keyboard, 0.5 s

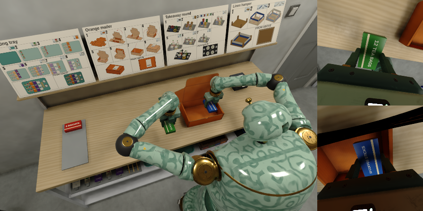R 347 929 723, 0 100 0, 96 0 27, 56. L 51 845 523, 0 100 0, 96 0 27, 56. Base. Camera 1007, 0 79 61, 100 1 0

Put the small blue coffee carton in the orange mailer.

R> a3 f49 w7 z15 L> x10
